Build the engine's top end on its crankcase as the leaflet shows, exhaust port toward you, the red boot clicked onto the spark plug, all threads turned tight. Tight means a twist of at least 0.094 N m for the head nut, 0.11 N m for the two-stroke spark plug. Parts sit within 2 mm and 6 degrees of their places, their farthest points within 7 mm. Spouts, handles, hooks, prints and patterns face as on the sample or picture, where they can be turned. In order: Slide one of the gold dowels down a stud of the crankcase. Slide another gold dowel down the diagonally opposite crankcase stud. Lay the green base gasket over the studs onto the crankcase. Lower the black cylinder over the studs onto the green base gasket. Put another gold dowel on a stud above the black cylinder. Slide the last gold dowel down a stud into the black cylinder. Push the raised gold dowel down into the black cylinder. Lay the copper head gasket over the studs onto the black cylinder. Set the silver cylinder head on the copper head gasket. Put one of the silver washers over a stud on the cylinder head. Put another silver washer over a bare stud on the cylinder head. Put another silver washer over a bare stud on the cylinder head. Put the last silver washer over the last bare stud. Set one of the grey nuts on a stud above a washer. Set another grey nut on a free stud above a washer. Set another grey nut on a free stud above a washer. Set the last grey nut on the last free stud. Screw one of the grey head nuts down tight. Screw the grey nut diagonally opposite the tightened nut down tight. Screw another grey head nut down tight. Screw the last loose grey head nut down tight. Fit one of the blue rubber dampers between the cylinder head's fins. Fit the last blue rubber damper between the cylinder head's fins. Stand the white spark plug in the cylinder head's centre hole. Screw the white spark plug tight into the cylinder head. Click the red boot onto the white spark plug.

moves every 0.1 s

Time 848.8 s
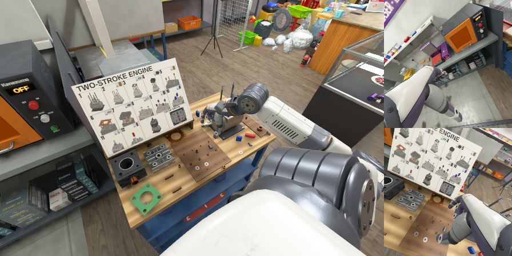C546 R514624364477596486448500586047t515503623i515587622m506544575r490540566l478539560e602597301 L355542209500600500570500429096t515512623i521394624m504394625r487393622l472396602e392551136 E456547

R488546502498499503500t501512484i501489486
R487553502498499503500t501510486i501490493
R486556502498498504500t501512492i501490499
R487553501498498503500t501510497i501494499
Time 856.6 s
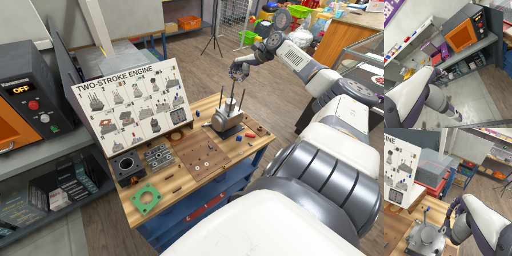C546 R546607424471594481446500584001t518534606i520556608m507545563r490543556l478542551e592567334 L355542209500600500570500429096t515512623i521394624m504394625r487393622l472396602e392551136 E456547

R501505501502500498500
R500506500
R500506500e501499499
R500507500
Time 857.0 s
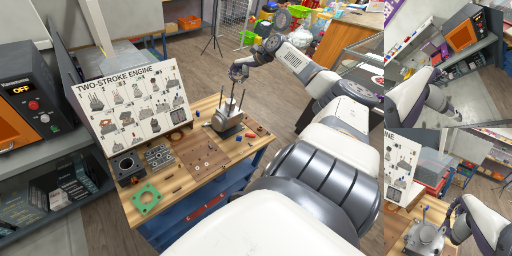C546 R546609424473595483446499584001t518534606i520556608m507545563r490543556l478542551e592568334 L355542209500600500570500429096t515512623i521394624m504394625r487393622l472396602e392551136 E456547

R500507500
R500508500
R500508500t502507497i500492495
R500508500
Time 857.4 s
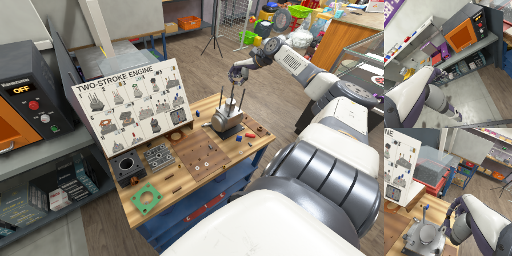C546 R546612424473595483446499584001t518534606i520556608m507545563r490543556l478542551e592569334 L355542209500600500570500429096t515512623i521394624m504394625r487393622l472396602e392551136 E456547

R500507500
R500507500
R500507500
R500507500
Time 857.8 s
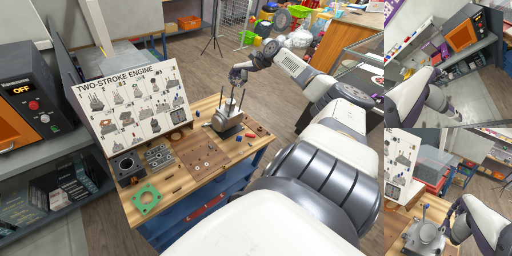C546 R546614424473595483446499584002t519534606i519556608m507545563r490543556l478542551e592570334 L355542209500600500570500429096t515512623i521394624m504394625r487393622l472396602e392551136 E456547

R500507500
R500507500
R500507500
R500507500
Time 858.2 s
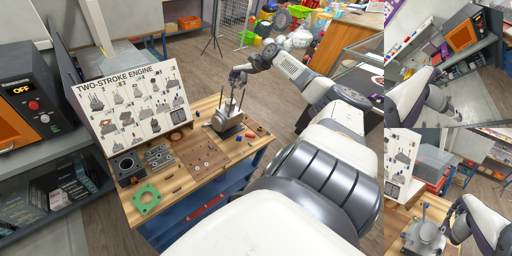C546 R546617424473595483446499584002t519534606i519556608m507545563r490543556l478542551e591571334 L355542209500600500570500429096t515512623i521394624m504394625r487393622l472396602e392551136 E456547

R500507500
hold
R500500500
hold
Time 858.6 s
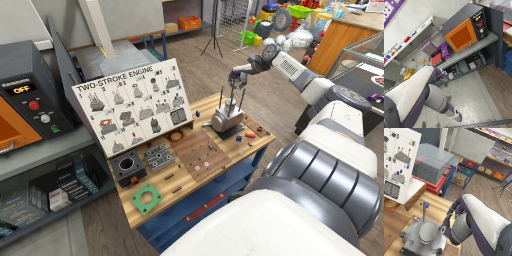C546 R546617425473595483446499584002t520534606i519556608m507545563r490543556l478542551e591572334 L355542209500600500570500429096t515512623i521394624m504394625r487393622l472396602e392551137 E456547

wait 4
Rt500505498i501495497
Rt500501500i500499500
Rt500498500i500502500
Rt500496500i499504500
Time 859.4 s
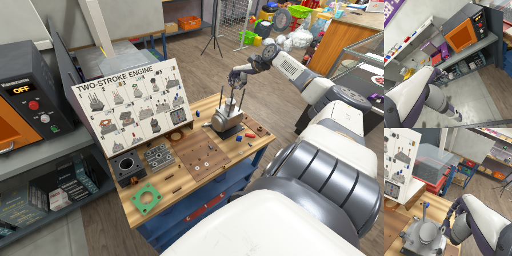C546 R546617424473595483446499584002t520533607i518557608m507545563r490543556l478542551e591572334 L355542209500600500570500429096t515512623i521394624m504394625r487393622l472396602e392551136 E456547

Rt500495501i499504500
Rt500497500i500504500m500500501
Rt499501500i500503500m500499505r500499502l500500503
Rm500500506r500498506l501498505
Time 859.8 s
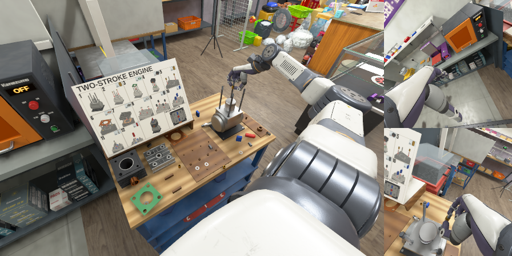C547 R546617424473595483446499584009t519529607i518562608m507544565r490543556l478542552e591572334 L355542209500600500570500429096t515512623i521394624m504394625r487393622l472396602e392551136 E456547

R500498500t499502500m500500506r500498504l501497505
R500495500498500502500t499501500m500500506r500498506l501498504
R500492499497500503500r500499505l500499504
R500491499497500504500m500499503l500500502
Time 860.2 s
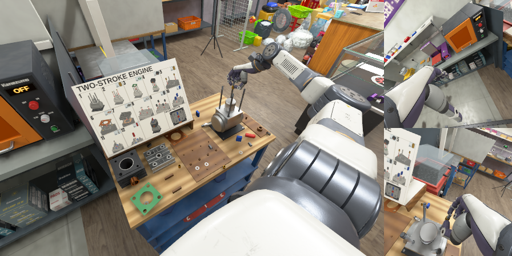C546 R546616424471594481446500584007t518531607i518563608m507544573r490540564l479539558e591572334 L355542209500600500570500429096t515512623i521394624m504394625r487393622l472396602e392551136 E456547

R500493499r500500502l500500502
hold
R500498500
hold
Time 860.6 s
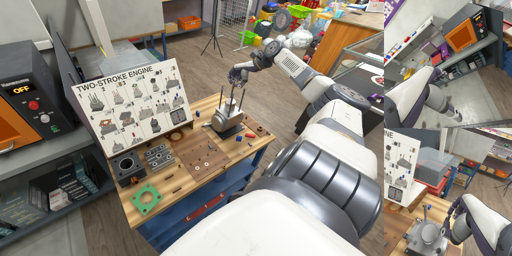C546 R546614424469593480446500584007t518531607i518563608m507543574r490540566l478539560e590571335 L355542209500600500570500429096t515512623i521394624m504394625r487393622l472396602e392551136 E456547

hold
hold
Rt499505500i500495500
hold
Ri501495500
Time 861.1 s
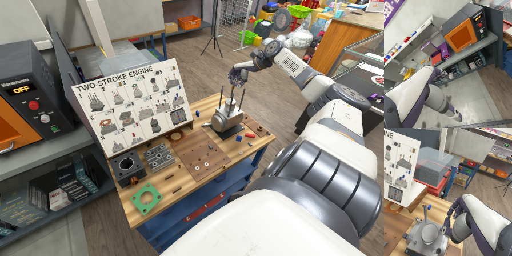C546 R546614424469593480446500584001t517535607i518559608m507543574r490540566l479539560e590571335 L355542209500600500570500429096t515512623i521394624m504394625r487393622l472396602e392551136 E456547

hold
Rt500498500i500499500
Rt501501497i500496497l500500499
Rt502510493i502488493m500500497r500500497l501500497
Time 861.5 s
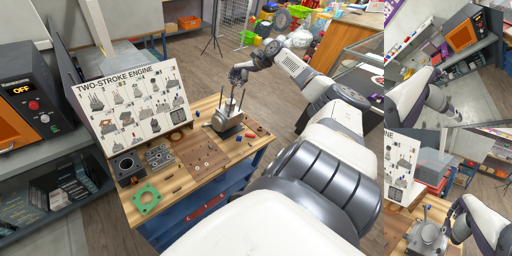C546 R546614424469593480446500584000t518536605i519556607m507543574r490540566l478539559e590571334 L355542209500600500570500429096t515512623i521394624m504394625r487393622l472396602e392551136 E456547

Rt503517489i504483489
Rt502514492i503485491m500500497r500500497l501501497
Rt501512494i502488493m500500497r500500497l501501497
R501501499t501507497i502492496m500500497
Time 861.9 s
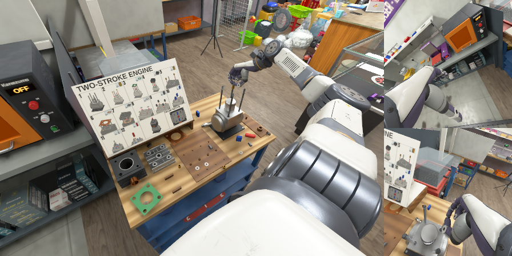C547 R546614424469593480446500584000t518537605i520555607m507543570r490540562l479540556e590571334 L355542209500600500570500429096t515512623i521394624m504394625r487393622l472396602e392551136 E456547

R500504499t500506497m500500497r500500497l500500498
R500508499i499493496m500500497r500500497l500500498
R500512499m500500497l500500498
R500516500
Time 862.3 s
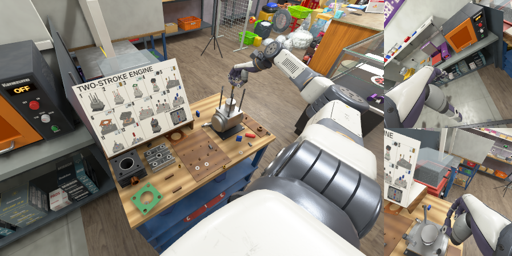C546 R546614425468593481446499584000t517536605i519555607m507543566r490540558l479540553e590572335 L355542209500600500570500429096t515512623i521394624m504394625r487393622l472396602e392551137 E456547

R501520500m500501498r500501498l500501498
R501523499t502509496i502492497m500501498l500501499
R502528500t502512495i502489496
R501532500t502515493i502486494m500501499r499502499l500501500
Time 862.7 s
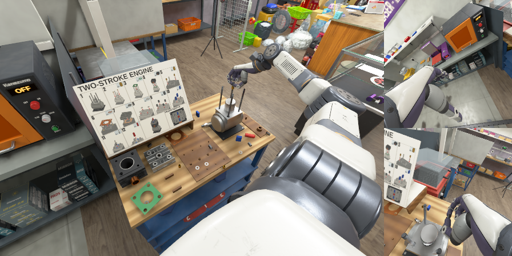C546 R546615426468593482446497584000t518536604i520555604m507544563r491541557l479541551e590574337 L355543210500600501570500429096t515512623i521394624m504394625r487393622l472396602e392551138 E456547

R501535500t502518491i502483492
R501540500t502520490i503481491
R501544500496499499500t503522488i504479489
R500546500t502522489i504477487
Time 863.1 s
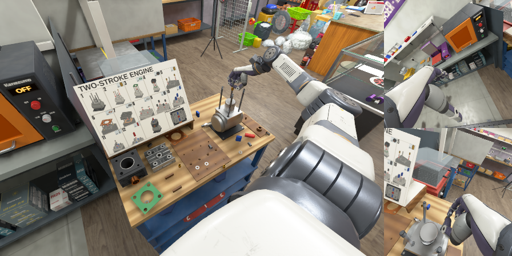C546 R546618427467593482446497584000t519537602i519556604m507545563r490542556l478542551e589575337 L355543210500600501570500429096t515512623i521394624m504394625r487393622l472396602e392552139 E456547

R499543499t502521490i504478488
R498540498
Rt502521490
R496533497t502522490i504478489
